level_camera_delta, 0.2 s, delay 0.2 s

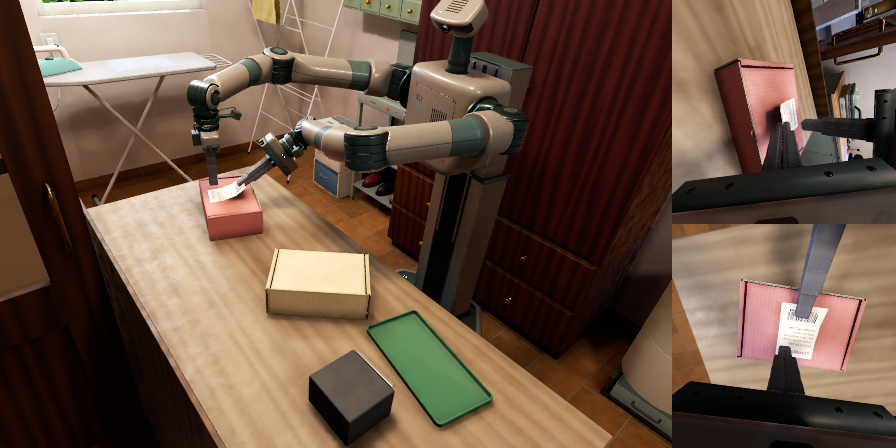R -332 646 1181, 0 100 0, 34 0 -94, 0. L -249 654 1190, -77 57 -28, -54 -82 -19, 0. Base. Camera 767, 3 55 83, 100 -6 0

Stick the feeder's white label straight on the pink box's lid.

R507537480500500500500 L502511501500500500499 B500500500
